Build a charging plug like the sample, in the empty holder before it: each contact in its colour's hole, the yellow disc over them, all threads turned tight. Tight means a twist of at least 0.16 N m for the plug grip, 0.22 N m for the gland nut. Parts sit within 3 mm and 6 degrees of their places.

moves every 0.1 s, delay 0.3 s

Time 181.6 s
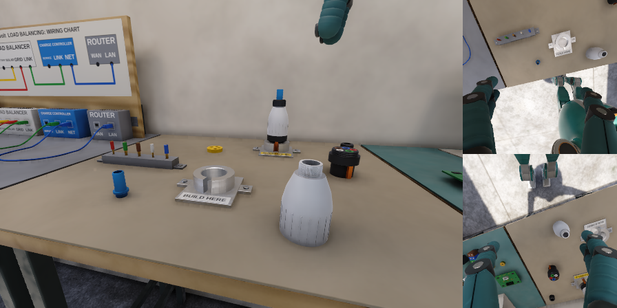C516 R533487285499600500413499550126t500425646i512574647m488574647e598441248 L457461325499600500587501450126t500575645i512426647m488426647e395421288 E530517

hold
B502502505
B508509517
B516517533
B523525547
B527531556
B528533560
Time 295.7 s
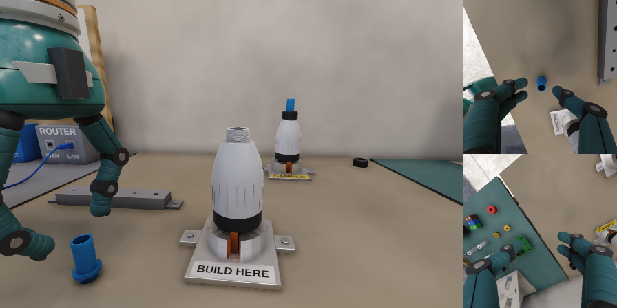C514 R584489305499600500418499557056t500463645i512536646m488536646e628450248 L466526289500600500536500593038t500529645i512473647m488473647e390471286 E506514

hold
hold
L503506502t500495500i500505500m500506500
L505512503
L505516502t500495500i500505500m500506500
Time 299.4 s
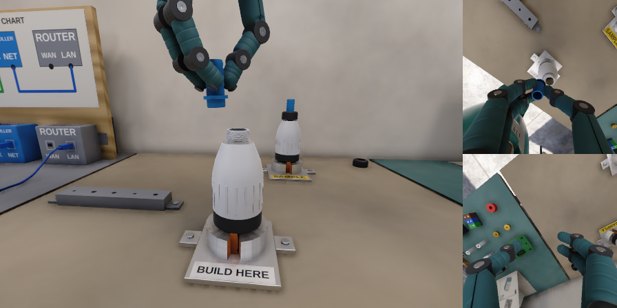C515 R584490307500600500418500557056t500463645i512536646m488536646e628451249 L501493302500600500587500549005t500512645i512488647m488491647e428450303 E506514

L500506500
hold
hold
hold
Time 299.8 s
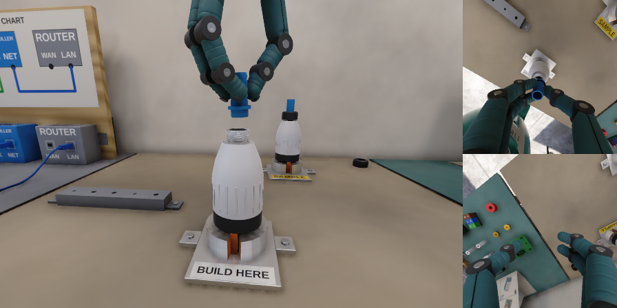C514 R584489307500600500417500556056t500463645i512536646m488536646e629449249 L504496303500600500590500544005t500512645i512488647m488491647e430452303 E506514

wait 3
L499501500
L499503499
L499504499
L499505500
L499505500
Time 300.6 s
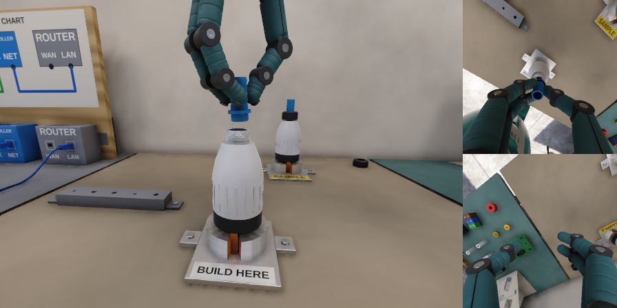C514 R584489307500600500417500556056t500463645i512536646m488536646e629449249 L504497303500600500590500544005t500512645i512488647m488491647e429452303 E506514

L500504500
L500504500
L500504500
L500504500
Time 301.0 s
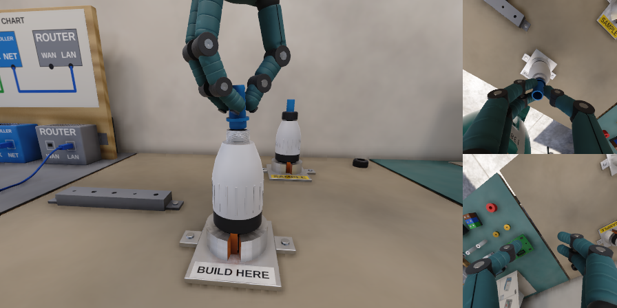C514 R584489307500600500417500556056t500463645i512536646m488536646e629449249 L503499303500600500590500544005t500512645i512488647m488491647e429453303 E506514

L500504500
hold
L500501500
hold
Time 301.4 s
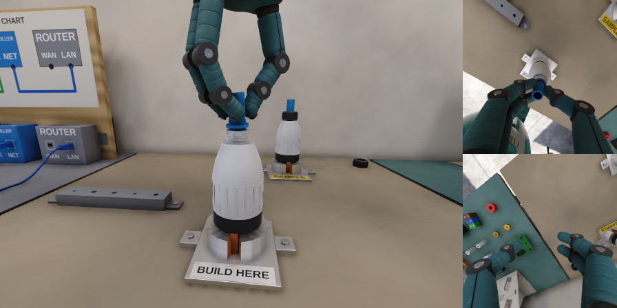C514 R584489307500600500417500556056t500463645i512536646m488536646e629449249 L503500303501600500590499544005t500512645i512488647m488491647e429454303 E506514

hold
Lt500495498i500505498m500504498
Lt500499500i500500501m500500501
L500501500500499501500t500501500i500498500m500498500
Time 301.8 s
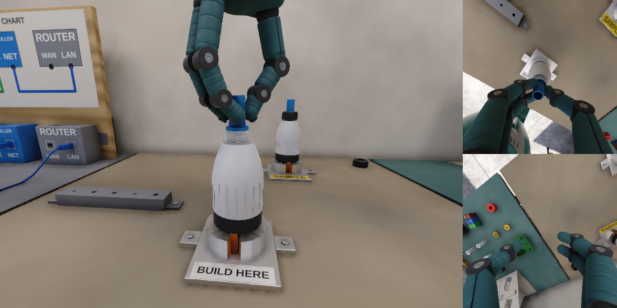C514 R584489307500600500417500556056t500463645i512536646m488536646e629449249 L503501303501600500590499544005t500513645i512489647m488491647e429454303 E506514

Lt500502500i500497500m500497500
Lt500503499i500496499m500496499
Lt500508500i500492500m500489500
Lt500508500m500490500
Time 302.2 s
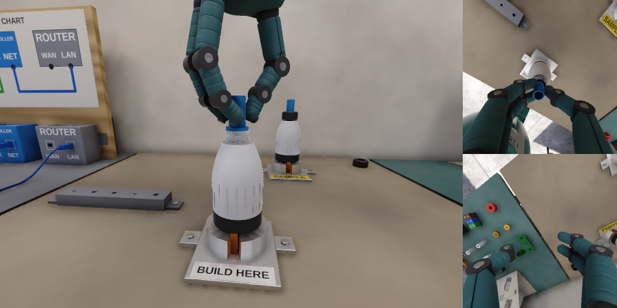C514 R584489307500600500417500556056t500463645i512536646m488536646e629449249 L503501303500600500589500545009t500515646i512487647m488490647e429454304 E506514

Lt500504500m500493500
L500498500t500501500
L500490500
L499480500
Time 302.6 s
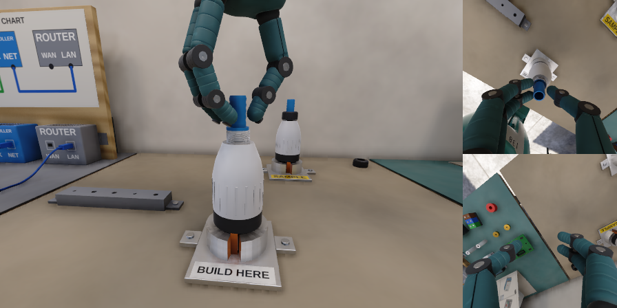C514 R584489307500600500417500556056t500463645i512536646m488536646e629449249 L503501303500600500589500545025t500522645i512480647m488480647e429454303 E506514

L492473502e493482495
L483471505500500499500e483476491
L468474509e469478487
L455478511
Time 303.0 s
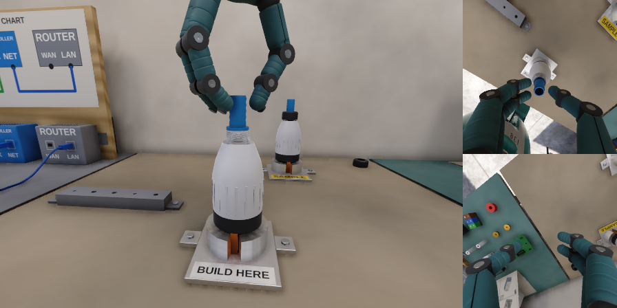C514 R585489307500600500417500556056t500463645i512536646m488536646e629449249 L503495303500600500589500545026t500522645i512479647m488479647e428449302 E506514

L448484513
L447489514e455497480
L446492514e455493475
L445494514500500500500e458496474
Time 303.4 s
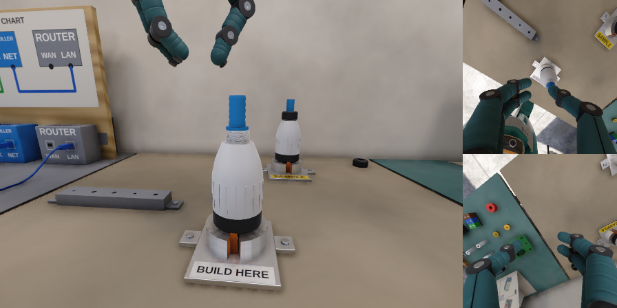C515 R584490307499600500418499557056t500463645i512536646m488536646e628451249 L487486307500600500589500545026t500522645i512479647m488479647e412445297 E506514

L445497514e462503475
L446499515e465506475
L446504515e469506475
L449508514e472506475
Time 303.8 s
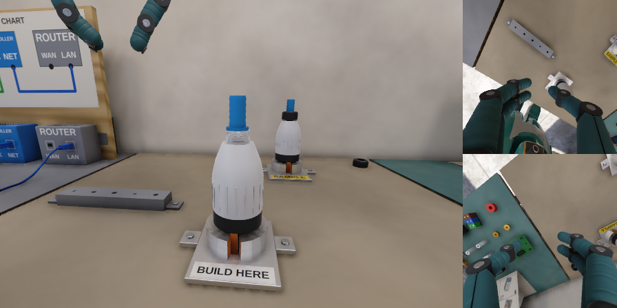C514 R584489307499600500417499556056t500463645i512536646m488536646e629450249 L464482313500600500589499545026t500522645i512479647m488479647e394443285 E506514

L458511511500500500500
L470514508
L483513505
L493511502
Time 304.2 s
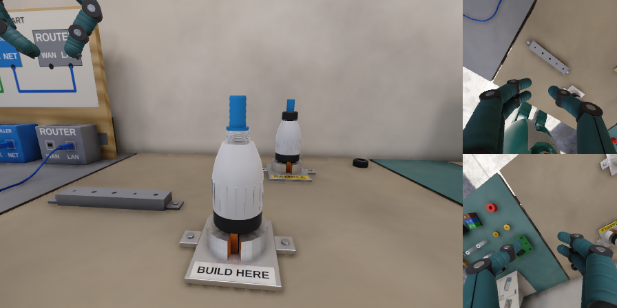C514 R584489307499600500417499556056t500463645i512536646m488536646e629449249 L442484319500600500589500545026t500522645i512479647m488479647e382445275 E506514

L498506500
L500502500
hold
hold
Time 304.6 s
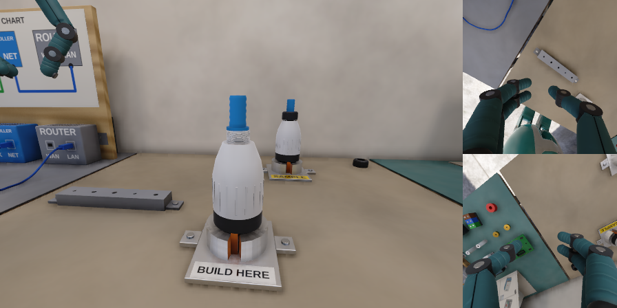C514 R585489307499600500417499556056t500463645i512536646m488536646e629449249 L435489321500600500589500545026t500522645i512479647m488479647e380447273 E506514

B501499505
B504496519
B508493537
B511490551
B513488558
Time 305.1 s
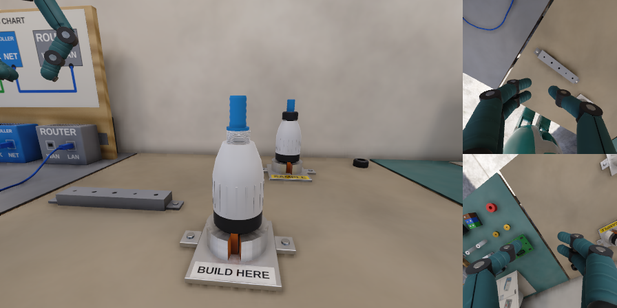C514 R584489308500600500417500556056t500463645i512536646m488536646e628449252 L434489321500600500589500546026t500522645i512479647m488479647e379447271 E506514

B512489556
B510491545
B506494528
hold
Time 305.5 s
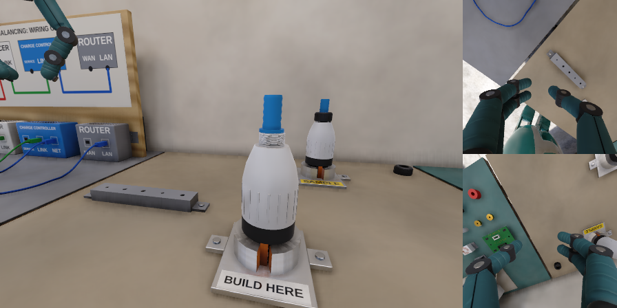C514 R578488311499600500415500553056t500463645i512536646m488536646e624449258 L429488319500600500587500549026t500522645i512479647m488479647e374446266 E506514

hold
hold
hold
hold
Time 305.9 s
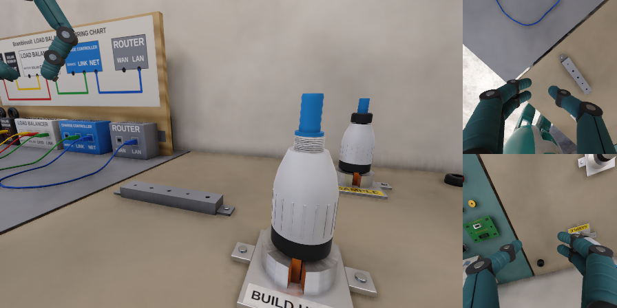C514 R585488304500600500418500557056t500463645i512536646m488536646e628448246 L436488319500600500589500545026t500522645i512479647m488479647e380446271 E506514

R506505507500497500500
R512510514500492500500
R519516523500486500500
R524521531500480500500
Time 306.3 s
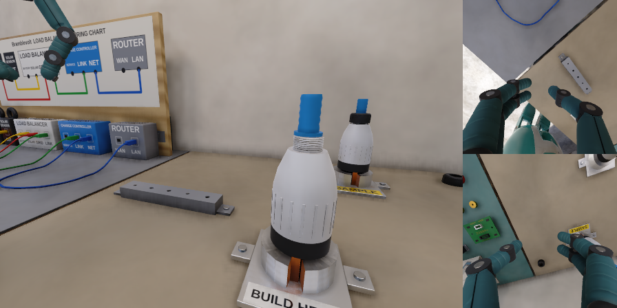C514 R585488305500600500417500556056t500463645i512536646m488536646e629449247 L436488319500600500589500545026t500522645i512479647m488479647e380446271 E506514

R527525535500474500500
R528527536500470500500
R529527535501468499500
R529528535501467499500
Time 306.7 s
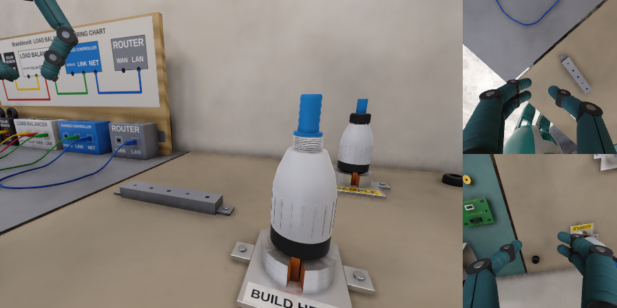C514 R593496316499600500406499535056t500463645i512536646m488536646e627454252 L436488319500600500589500545026t500522645i512479647m488479647e380446271 E506514

R528528535501468499500e487512520
R527530534501469500500e484512523
R525530533501470500500
R523532530501473499500
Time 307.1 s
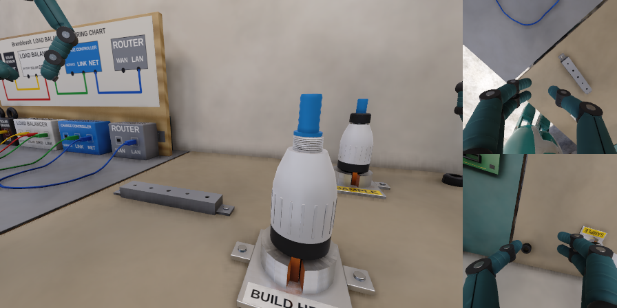C514 R605508331499600499401499489056t500463645i512536646m488536646e622460260 L436488319500600500589500545026t500522645i512479647m488479647e380446271 E506514

R518528523501480499500
R512523515501487499500
R507516509501492499500
R503511505501495499500
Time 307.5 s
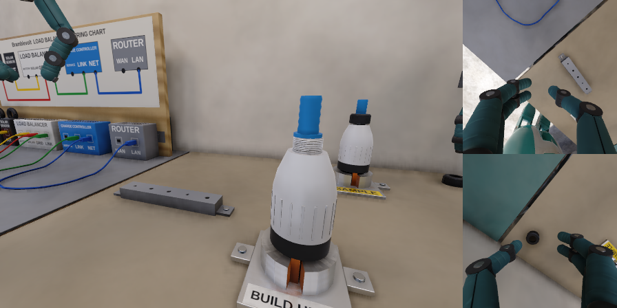C514 R616522344499600499413499450056t500463645i512536646m488536646e613467270 L436488319500600500589500545026t500522645i512479647m488479647e380446271 E506514

R501505502
hold
hold
hold
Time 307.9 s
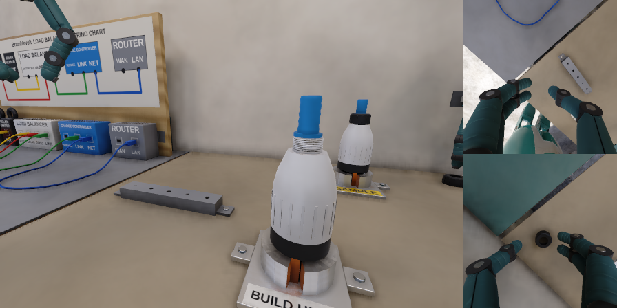C514 R618528347500600500419500441056t500463645i512536646m488536646e611469273 L436488319500600500589500545026t500522645i512479647m488479647e380446271 E506514

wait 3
R496506502t500505500i500495500m500495500
R493511504
R494514504t500505500i500495500m500495500
R497514502t500505500i500495500m500495500
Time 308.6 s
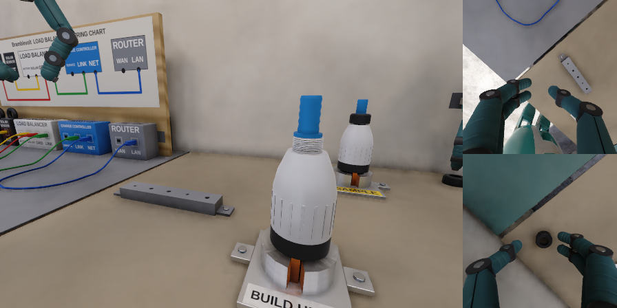C514 R618528347500600500419501441056t500463645i512536646m488536646e611470273 L436488319500600500589500545026t500522645i512479647m488479647e380446271 E506514

R499513501t500505500i500495500m500495500
R500509500t500505500i500495500m500495500
R500505500t500505500i500495500m500495500
Rt500505500i500495500m500495500
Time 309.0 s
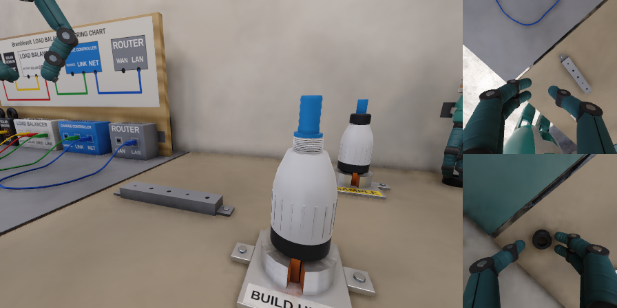C514 R616534349500600500419500441043t500469645i512530646m488530646e609473274 L436488319500600500589500545026t500522645i512479647m488479647e380446271 E506514

Rt500505500i500495500m500495500
Rt500505500i500495500m500495500
Rt500505500i500495500m500495500
Rt500501500i500499500m500499500
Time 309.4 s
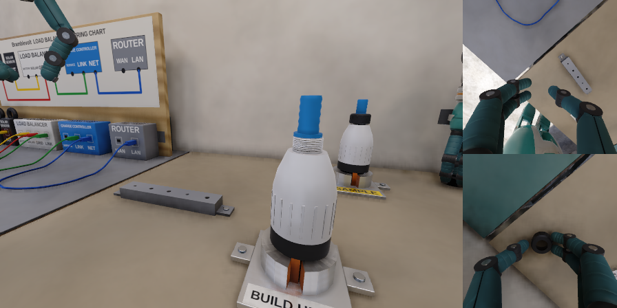C514 R616536349500600500419500441031t500475645i512524646m488524646e609473274 L436488319500600500589500545026t500522645i512479647m488479647e380446271 E506514

Rt500510496i500493497m500493497
Rt500520491i500485494m500485494
Rt500526487i500480492m500480492
Rt500525488i500481493m500481493
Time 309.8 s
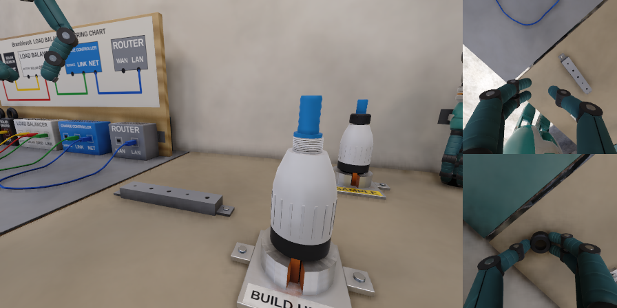C514 R616536349500600500419500441027t500477646i512521647m488522647e609473274 L436488319500600500589500545026t500522645i512479647m488479647e380446271 E506514

hold
Rt500524490i500480493m500480493
R500498500
R499490499500498500500
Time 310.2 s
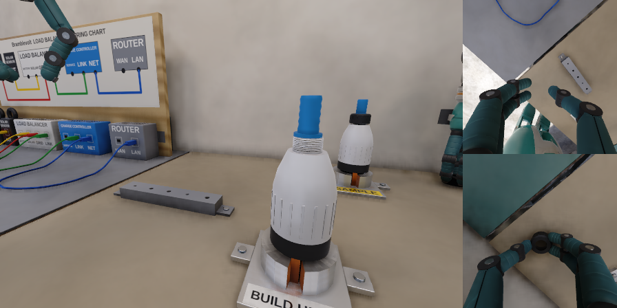C514 R616536349500600500419500441023t500480644i512520646m488520646e609473274 L436488319500600500589500545026t500522645i512479647m488479647e380446271 E506514

R495481497500495500500
R484472491500490500500
R471467484499484500500e516482486
R464467480499480500500e516481484
R460470478499477501500e512484488
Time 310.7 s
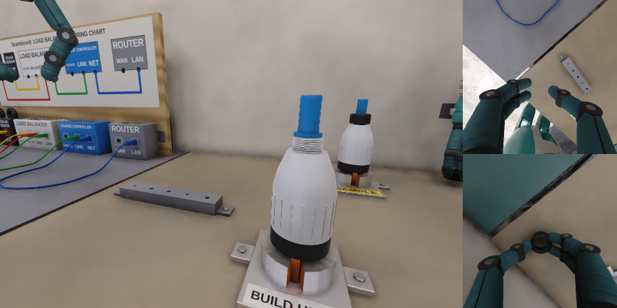C514 R614530348500600500422501437023t500480645i512520646m488520646e612470272 L436488319500600500589500545026t500522645i512479647m488479647e380446271 E506514

R458473477499475501500
R457474477500474501500
R456476476499473501500
R456477476499471500500
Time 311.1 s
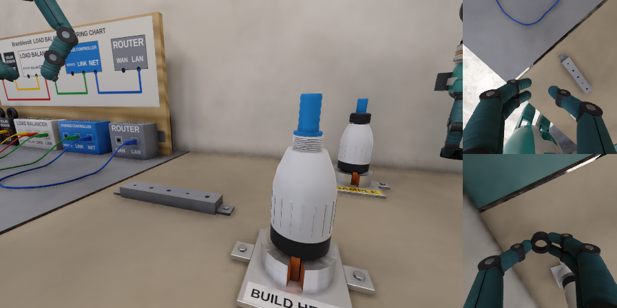C514 R599516339501600500445501416023t500480645i512520646m488520646e618463266 L435488319500600500589500545026t500522645i512479647m488479647e380446271 E506514

R455478477499470500500
R455479476499470501500
R455479476499470501500e492491507
R455480476499470501500e489489509
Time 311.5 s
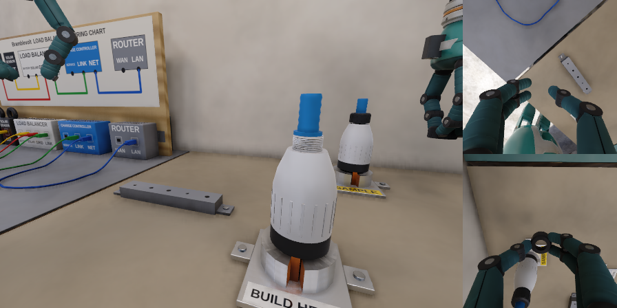C514 R580506329501600501484501401023t500480645i512520646m488520646e618459265 L435488319500600500589500545026t500522645i512479647m488479647e380446271 E506514

R454481475499470500500
R454482475500470500500
R454484475500471501500e481488514
R454484475499472501500e479481513
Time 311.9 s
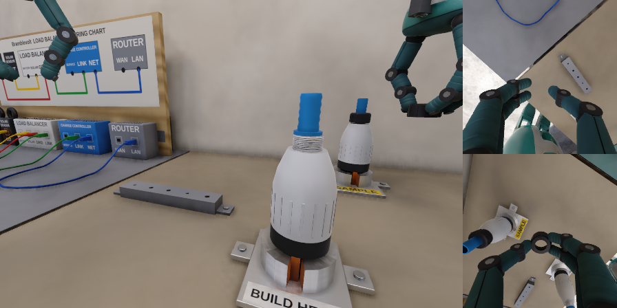C514 R561496318500600500529500404023t500480645i512520646m488520646e613455269 L436488319500600500589500545026t500522645i512479647m488479647e380446271 E506514

R453486475499474500500e475483515
R452488474499475500500
R452490475500477501500
R455495476500479501500
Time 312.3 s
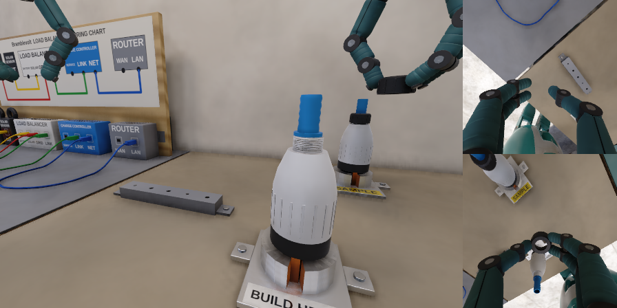C514 R541490307500600500566500425023t500480645i512520646m488520646e604449275 L436488319500600500589500545026t500522645i512479647m488479647e380446271 E506514

R463502480500484500500
R473508485500489500500
R485511492499493500500
R494511497
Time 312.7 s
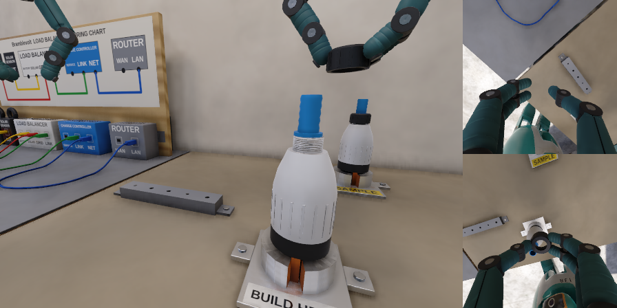C514 R521487296500600500587500451023t500480645i512520646m488520646e591448283 L436488319500600500589500545026t500522645i512479647m488479647e380446271 E506514

R499507500500499501500
hold
hold
hold
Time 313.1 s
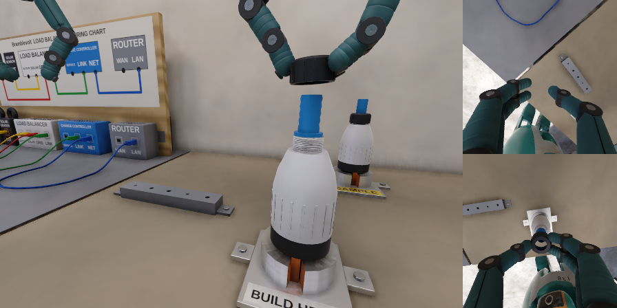C514 R515491293500600500591500458023t500480645i512520646m488520646e588450285 L436488319500600500589500545026t500522645i512479647m488479647e380446271 E506514

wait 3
R501500499
R501501498
R501503498
R501504499e501499499
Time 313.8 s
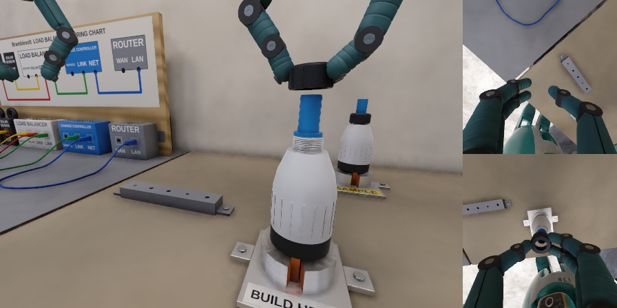C514 R515491293500600500591501459023t500480645i512520646m488520646e588450284 L436488319500600500589500545026t500522645i512479647m488479647e380446271 E506514

R501505500e501499499
R500505500
R500506500
R500506500
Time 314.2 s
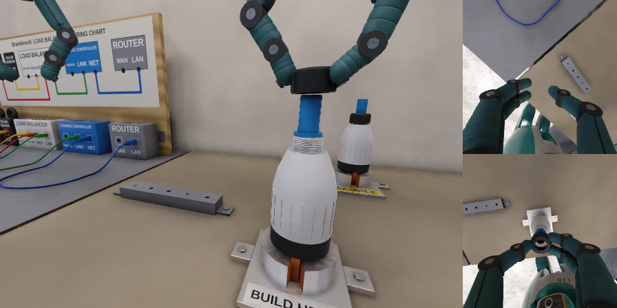C514 R516492292500600500591500459023t500480645i512520646m488520646e589450284 L436488319500600500589500545026t500522645i512479647m488479647e380446271 E506514

R500505500
R500505500
R500505500
R500506500
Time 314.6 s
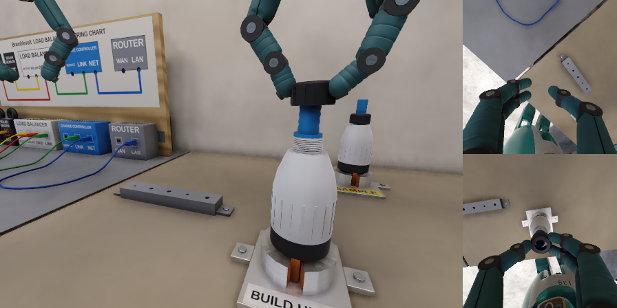C514 R516495292500600500591500459023t500480645i512520646m488520646e589452284 L436488319500600500589500545026t500522645i512479647m488479647e380446271 E506514

R500505500
R500505500
R500506500
R500506500
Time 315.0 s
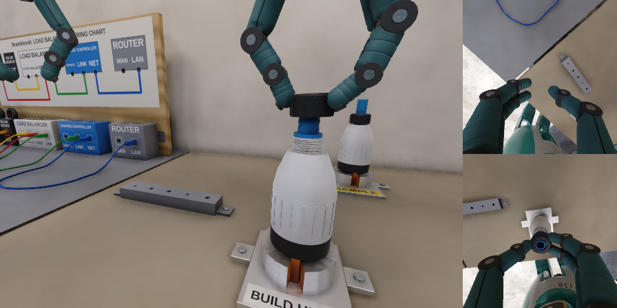C514 R516497292499600500591501459023t500480645i512520646m488520646e590453284 L436488319500600500589500545026t500522645i512479647m488479647e380446271 E506514

R500505500
R500505500
R500505500
R500500500
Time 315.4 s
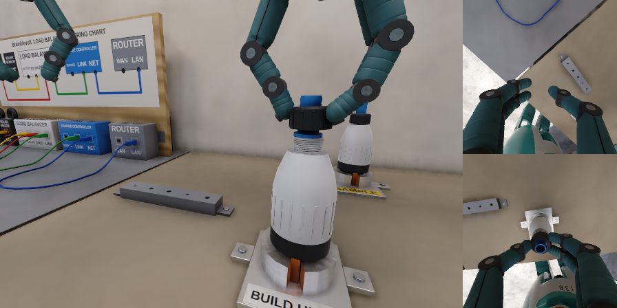C514 R516499292499600500591500459023t500480645i512520646m488520646e590454285 L436488319500600500589500545026t500522645i512479647m488479647e380446271 E506514

R500497500
hold
hold
hold
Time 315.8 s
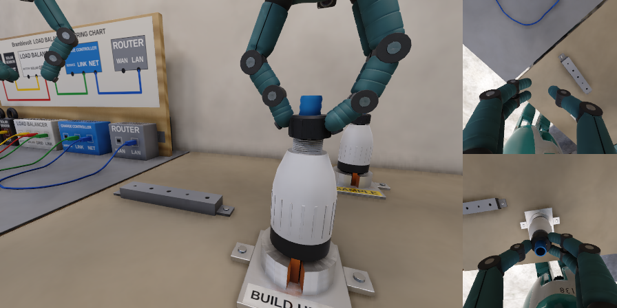C514 R516500292499600500591501459023t500480645i512520646m488520646e590455285 L436488319500600500589500545026t500522645i512479647m488479647e380446271 E506514

hold
R500498500
R500495500
R500492500
R500491500
R500490500
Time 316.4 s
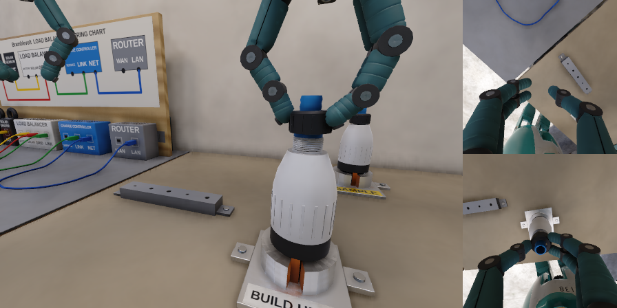C514 R516499292499600500591501459023t500480645i512520646m488520646e590454285 L436488319500600500589500545026t500522645i512479647m488479647e380446271 E506514

R500490500
R500490500
R500490500
R500492500
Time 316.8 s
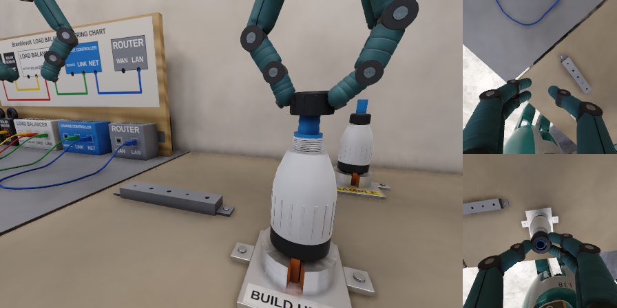C514 R516495292500600500591501459023t500480645i512520646m488520646e589452284 L436488319500600500589500545026t500522645i512479647m488479647e380446271 E506514

R500495500
R500497500
hold
hold
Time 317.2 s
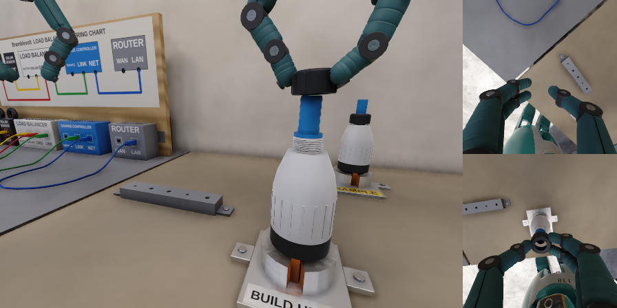C514 R516492292499600500591501459023t500480645i512520646m488520646e589450284 L436488319500600500589500545026t500522645i512479647m488479647e380446271 E506514

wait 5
R500500500501500500500
R500499499
R500498499502500501500
hold
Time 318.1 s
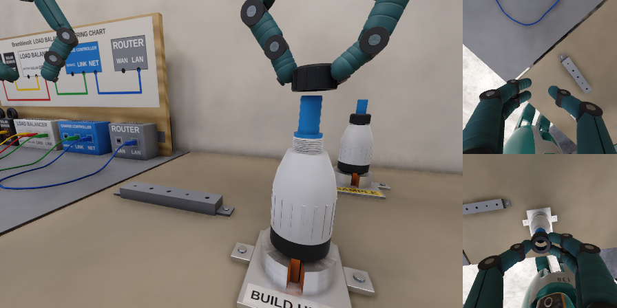C514 R516491292500600501591501459023t500480645i512520646m488520646e589450284 L436488319500600500589500545026t500522645i512479647m488479647e380446271 E506514

R500499500501500501500
hold
hold
hold
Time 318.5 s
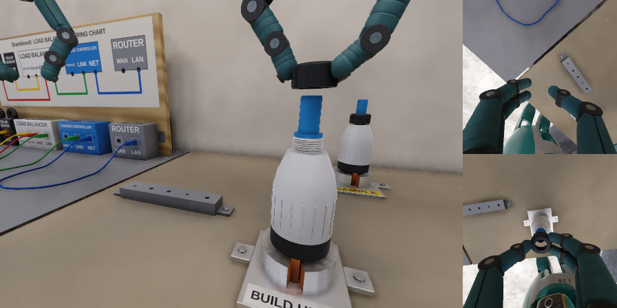C514 R516491292498600503591503459023t500480645i512520646m488520646e589450284 L436488319500600500589500545026t500522645i512479647m488479647e380446271 E506514

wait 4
R500501500
R500502499
R500504499
R500505500
R500505500
R500505500
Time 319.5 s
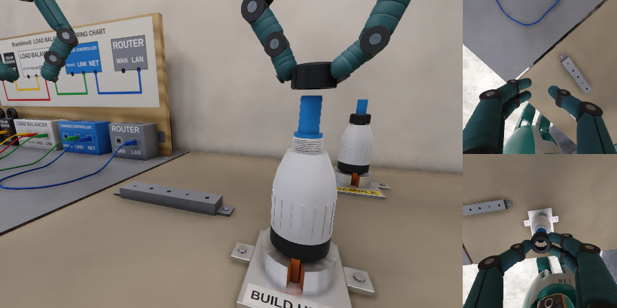C514 R516491292498600503591503459023t500480645i512520646m488520646e590450284 L436488319500600500589500545026t500522645i512479647m488479647e380446271 E506514

R500505500
R500506500
R500506500
R500505500
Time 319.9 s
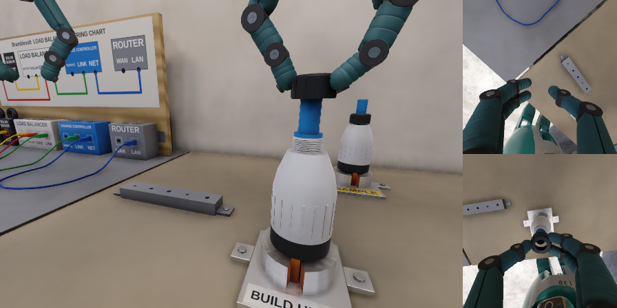C514 R516493292498600503591503459023t500480645i512520646m488520646e590452284 L436488319500600500589500545026t500522645i512479647m488479647e380446271 E506514

R500505500
R500506500
R500506500
R500505500
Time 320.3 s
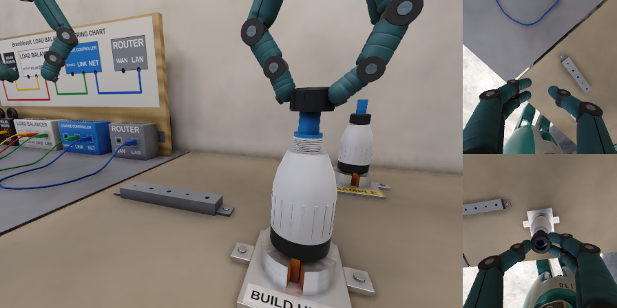C514 R516496292498600503591503459023t500480645i512520646m488520646e590453284 L436488319500600500589500545026t500522645i512479647m488479647e380446271 E506514

R500505500
R500505500
R500505500
R500505500
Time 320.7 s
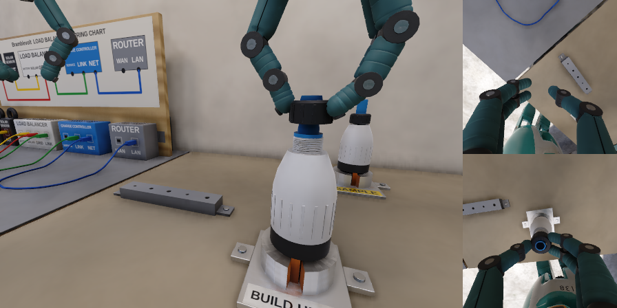C514 R516498292498600503591503459023t500480645i512520646m488520646e590454284 L436488319500600500589500545026t500522645i512479647m488479647e380446271 E506514

R500506500
R500506500t500523490i500480492m500480492
R500505500
R500500500
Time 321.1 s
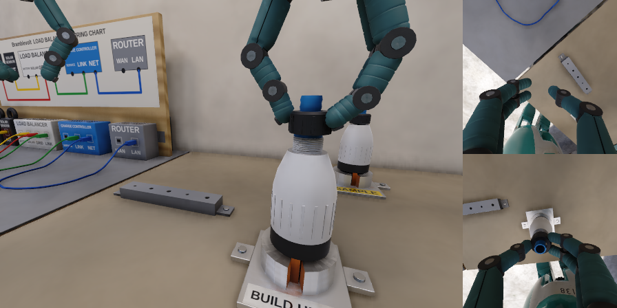C514 R516500292498600503591503459023t500480645i512520646m488520646e591456284 L436488319500600500589500545026t500522645i512479647m488479647e380446271 E506514

hold
hold
hold
hold
